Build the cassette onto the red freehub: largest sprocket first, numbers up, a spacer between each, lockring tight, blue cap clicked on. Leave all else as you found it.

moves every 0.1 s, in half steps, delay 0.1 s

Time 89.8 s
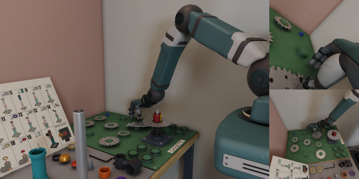C512 R496595523484595526453469583032t515522624i521569625m505569625e544480446

R494506515t501500501
R496506516
R499506512t501500500
Rt500501500
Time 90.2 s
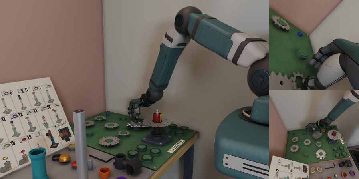C512 R495595525485595526453469583031t516523625i521569625m505569625e544481446

R500506502
Rt499500500
Rt499500500
Rt499500500
R500504508
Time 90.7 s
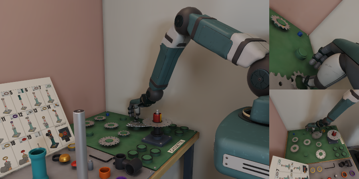C512 R495596526485595527453469583030t516524624i521569625m505569625e544481447

R499504514
R498504518500500500500t498500500
R497504520t498499500
R495504519500500500500
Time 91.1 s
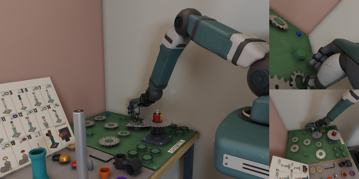C512 R495596528485595527454469583029t515525624i521569625m505569625e544483448

R495504519
R498504518500502500500
R498500516
R500492510
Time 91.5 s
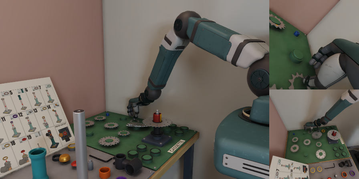C512 R494596532485595526454470584030t515524624i521569625m505569625e544485449

R502482500t500494500i500505500m500505500
R504472493t501485500i500515500m500515500
R506472485499500498500
R514468468491500494500
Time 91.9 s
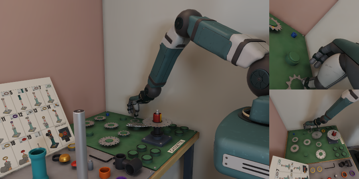C512 R494591532485595527454470584048t515515625i521578625m504578626e545481447

R522464448485500492500
R530458431482498490500t500499500
R533458428478498487500
R529464439480500489500
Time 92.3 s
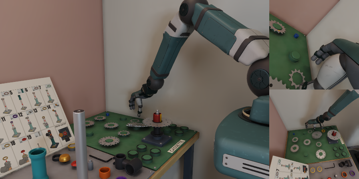C512 R501583518492599514452484586060t515509624i521584625m504584625e549467439

R521474456485500492500
R510486476
hold
R500500500
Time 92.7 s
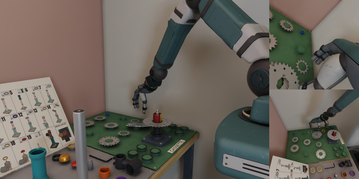C512 R503579512495600508451491587060t515509624i521584625m504584625e551462435

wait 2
Ri499501500
Rt500496500i498506501m500491498
Rt500488501i497513501m500473483
Rt500482499i495518499m501464465
Rt500483498m502471454
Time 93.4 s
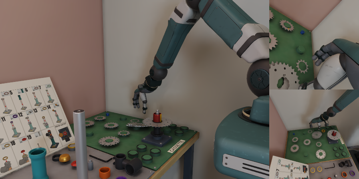C512 R503579512495600508451491587063t515501625i519594626m504565616e551462435

Ri497508498
hold
Rm500499495
hold
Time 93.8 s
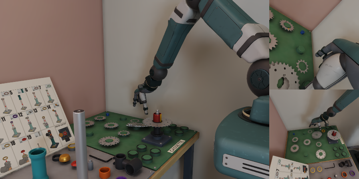C512 R503579512495600508451491587071t515488623i515605624m506544575e551462435

hold
R492518498489500495500t500513501i500492501
R486538499479502491500t500512501i500488501
R482550500476504490500t500513500i500488500
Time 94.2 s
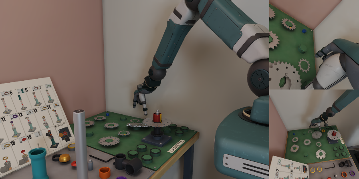C512 R502583511499600500451499587058t515497624i515597626m506543574e549465437

R480550499476504490500t500510495i500493498
R482540498479502491500t500512489i500491489
R486530499485502494500t501512486i500489486
R494516501493502496500t501511497i500492498m500500499
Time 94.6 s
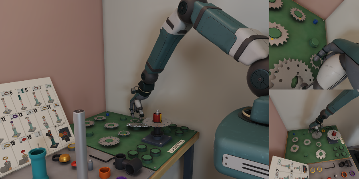C512 R499592511504599485454515587035t516512615i515582617m506543574e545473441

Rt500499500i500500496m500501500
R500498500500500500500t500501494i501499494
Rt499499493i500500491m500500501
Rt500500495i500499494
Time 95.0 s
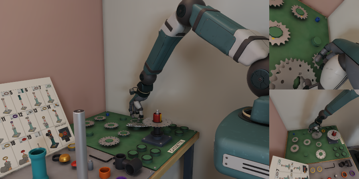C512 R498592510505599484454517587031t516516609i516579610m506544574e545474442

Rt500500498
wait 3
R500502500
R500508500
R500514500
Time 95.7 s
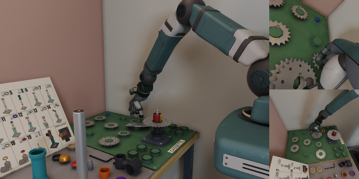C512 R498593510505599484454517587030t516516608i516579608m506544575e545474442

R500516500
R500516500
R500516500
R500516500
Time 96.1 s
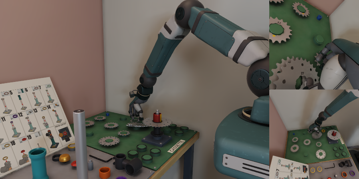C512 R498597510505599484454517587030t516516608i516579608m506544575e544476443

R500516500
R500516500
R500516500
R500514500
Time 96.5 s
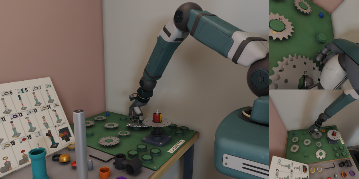C512 R498600510505599484454517587030t516516607i516579608m506544575e543479444

R500508500
hold
hold
Rt501504499i501495500
R502504499
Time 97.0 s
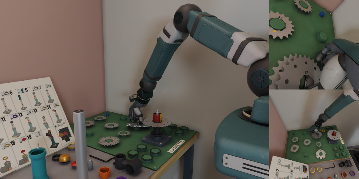C512 R498601511505599484454517587029t516516607i516578607m506544575e543479445

Rt501506499i500495500
Ri500495500
Ri501495500
R500502500t500499501i500499500
